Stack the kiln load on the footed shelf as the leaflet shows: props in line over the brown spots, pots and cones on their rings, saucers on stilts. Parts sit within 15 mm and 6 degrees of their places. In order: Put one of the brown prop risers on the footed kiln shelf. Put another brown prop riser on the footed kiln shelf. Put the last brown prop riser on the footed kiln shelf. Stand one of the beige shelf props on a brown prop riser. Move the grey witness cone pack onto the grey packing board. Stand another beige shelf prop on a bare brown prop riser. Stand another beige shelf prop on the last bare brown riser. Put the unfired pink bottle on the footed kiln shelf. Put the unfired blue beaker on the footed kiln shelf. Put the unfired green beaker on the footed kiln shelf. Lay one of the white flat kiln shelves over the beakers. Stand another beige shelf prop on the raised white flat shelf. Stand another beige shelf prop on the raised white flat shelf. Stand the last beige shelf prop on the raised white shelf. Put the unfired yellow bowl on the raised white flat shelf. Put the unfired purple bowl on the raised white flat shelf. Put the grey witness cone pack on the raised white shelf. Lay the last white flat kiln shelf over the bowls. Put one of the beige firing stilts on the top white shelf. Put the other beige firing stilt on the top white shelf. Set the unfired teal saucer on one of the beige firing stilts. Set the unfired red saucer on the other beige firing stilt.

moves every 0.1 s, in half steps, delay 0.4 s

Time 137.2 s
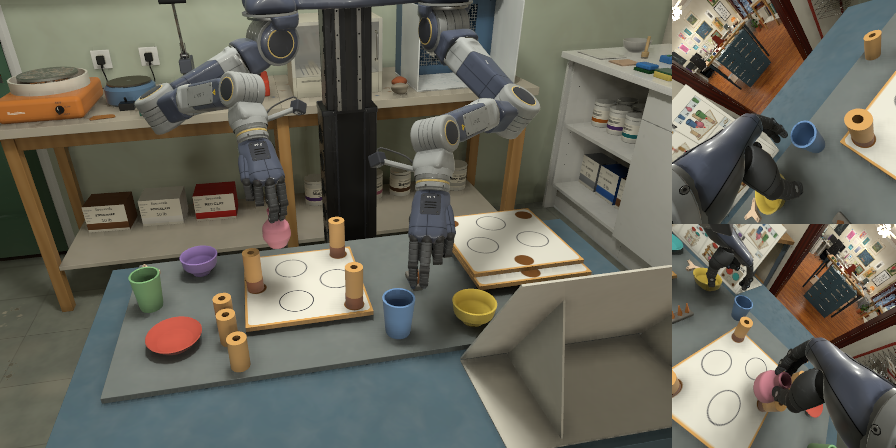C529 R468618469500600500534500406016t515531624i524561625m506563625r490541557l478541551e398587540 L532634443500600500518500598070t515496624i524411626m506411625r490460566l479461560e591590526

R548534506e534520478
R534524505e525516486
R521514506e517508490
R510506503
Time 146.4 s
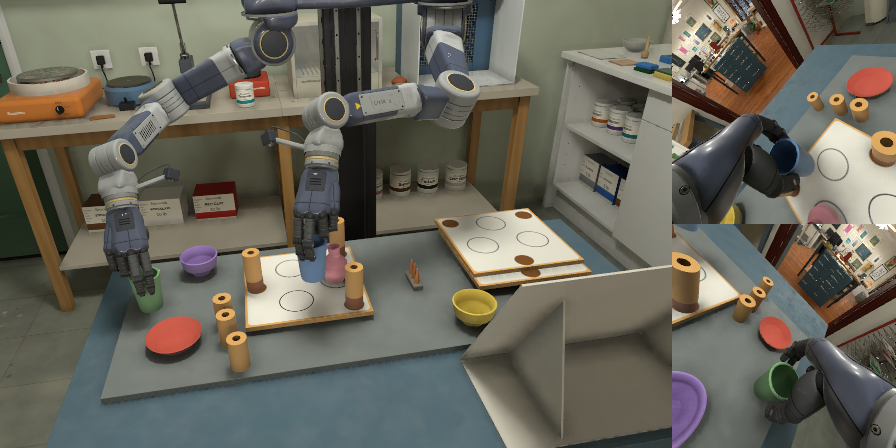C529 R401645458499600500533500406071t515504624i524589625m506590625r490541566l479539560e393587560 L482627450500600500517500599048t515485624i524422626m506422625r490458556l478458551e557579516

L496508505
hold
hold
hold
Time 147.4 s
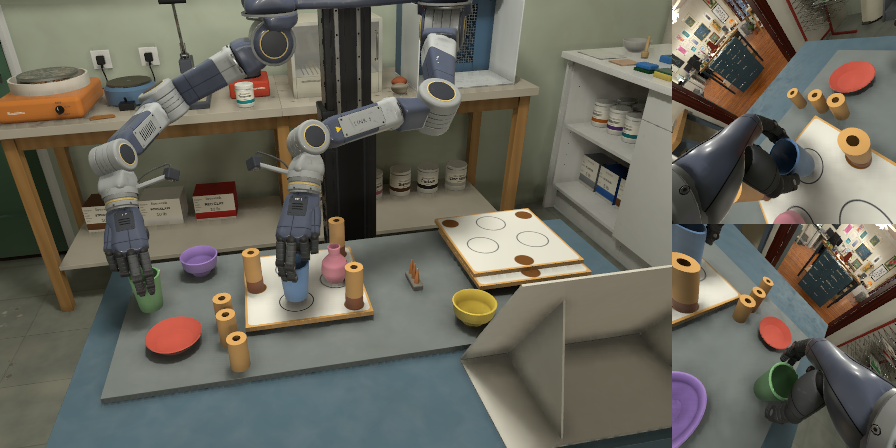C529 R401645458499600500533500406071t515504624i524589625m506590625r490541566l479539560e393587560 L474638453500600500517500599048t515485624i524422626m506422625r490458556l478458551e549583519

hold
hold
R502500501t500504500i500495500m500496500 L502498504t501490499i500505499m500506498r500499500
R502502501t500511500i500487500m500488500 L502496504t500497500i500502500m500502500
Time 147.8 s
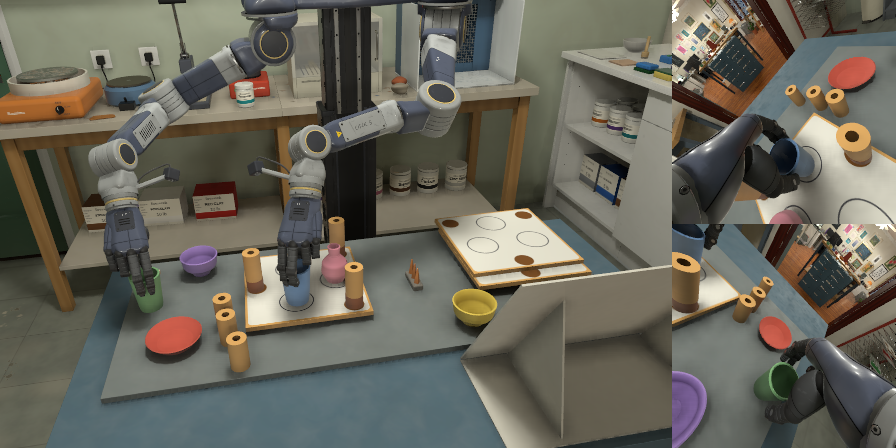C529 R401645458499600500533500406071t515504624i524589625m506590625r490541566l479539560e393587560 L475641453500600500517500599048t515485624i524422626m506422625r490458556l478458551e549585519

Rt500511500i500487500m500488500 Lt500501500i500499500m500499500r500501500
Rt500511500i500488500m500488500 Lt500502500i500498500m500498500r500501500
Rt500505500i500499500m500495500 L502490501t500503500i500496500m500497500
Rt501503500i499499500m500499500 L503484502t500504500i500495500m500496500
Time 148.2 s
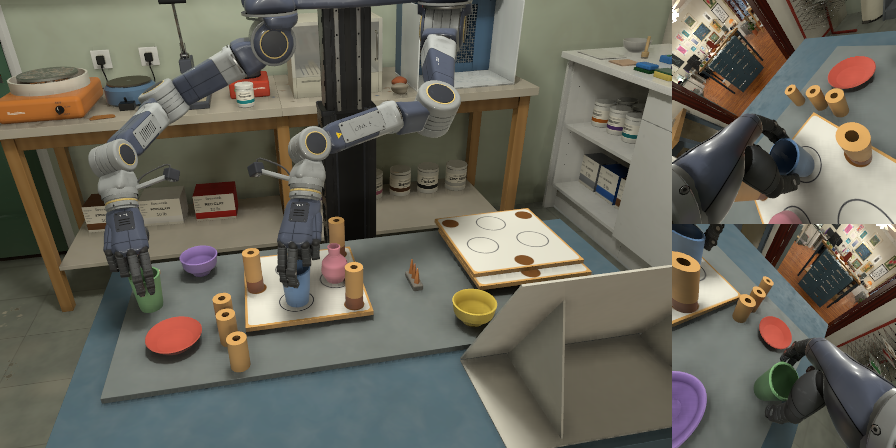C529 R401646458499600500533500406066t515506625i524587625m506588625r490541566l479539560e393587560 L475641453500600500517500599048t515485624i524422625m506422625r490458556l478458551e549585519

Rt501508499i499497500m500498499r500500498l500500498 L505474504t500508500i500491500m500491500r500500503l500501504
R502496504t501513498i499494499m500495498r500500497 L511468506t500506500r500501503l500501503
R505492504t501512498l501500497 L526464509r500501507l501502505e530488490
R506486505t501513498i499491498m500492498r500500497 L542464511m500499500l500500503
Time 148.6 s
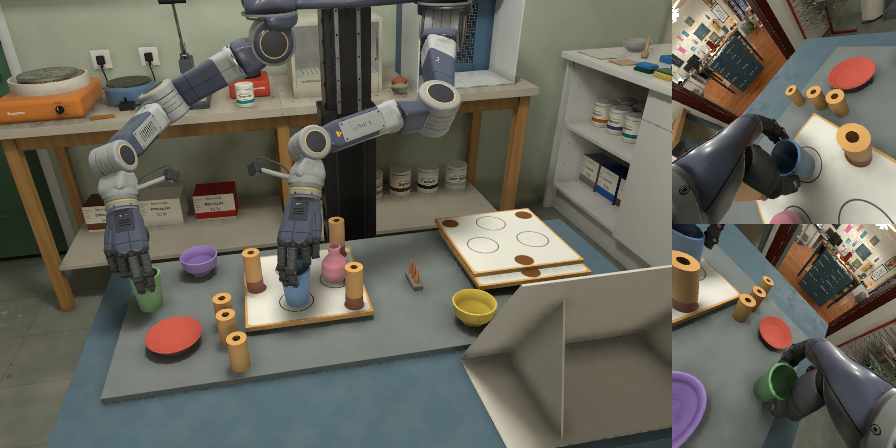C529 R401646458499600500533500406050t515513625i524577625m506578626r490541566l479539560e393587560 L475640453500600500517500599055t515489624i524419626m506419626r490458556l478458551e549585519

R517476508i500491499r500500497l501500498e492484501 L559468514l500499503
R527468510l500500498 L576476519r500500502l500500502
R541456516t500514498i499493499r500500497l500500498 L589486524r500500502
R554448521 L598494526r500500502e590520517
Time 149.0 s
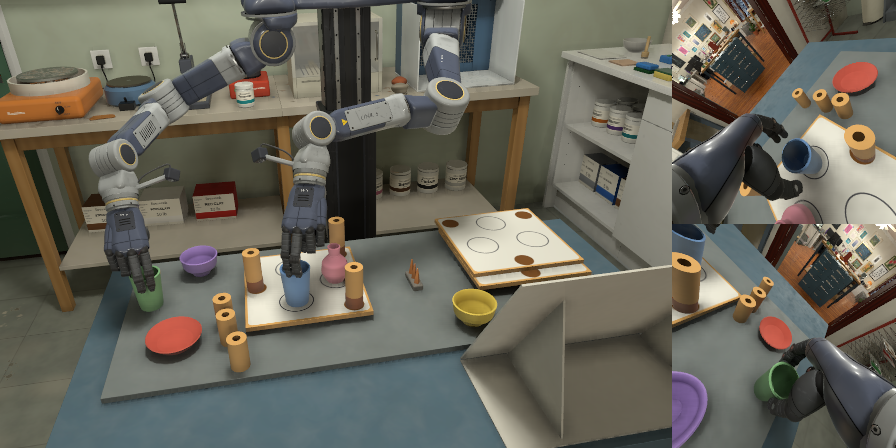C529 R401645459500600500533500406048t515514624i524577625m506578625r490540563l479539557e393587560 L478633454500600499517501599069t515495624i524411626m506411625r490460562l478460555e553583518

R566444525r500501497l500501498 L601502525l500500501e589520524
R575442526501500498500 L601508525e588522533
R581442528 L601512525503500500500
R581442528r499501499l500501498 L601514525l501501501
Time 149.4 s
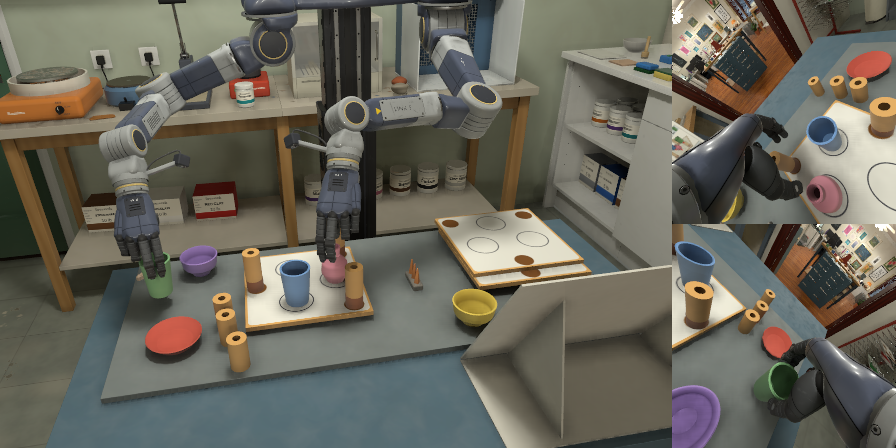C529 R408638461499600499533500406048t515514624i524576625m507577625r490540559l479540554e391584562 L495629458499600499517501599069t515495624i524411626m506411626r490460565l478460558e569586518

R581442528e491472488 L596516525e573522552
R583446529500498500500e493470480 L590516523e566516552
R583458529t501514499r500501499e496478475 L576514519e551512545
R581472528e500488470 L558510516
